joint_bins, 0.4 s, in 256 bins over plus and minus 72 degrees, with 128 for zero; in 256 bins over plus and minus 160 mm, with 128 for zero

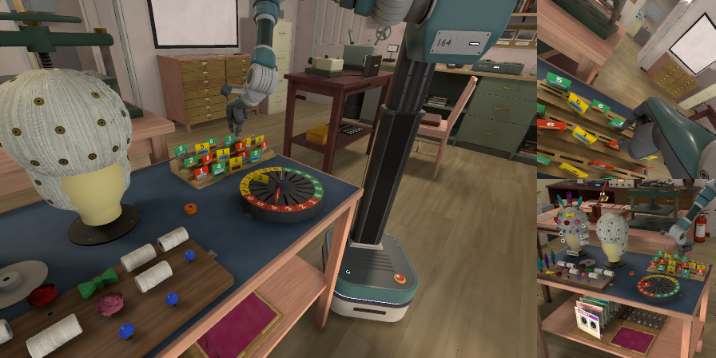R joints 45 106 -97 109 -124 76 -24, 128 -607 118, -7 -9 -99, -70 -70 11, 5, tips 15 32 124, 16 61 125, 6 43 74, -10 40 66, -21 39 59. Torso joints 743. Base. Camera 943 -396 414, -86 -9 -50, -13 99 4

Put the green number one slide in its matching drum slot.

125 131 123 122 132 118 127 13 128 128 128 128 128 128 128 128 128 128 128 128 128 128 128 128 128 128 128
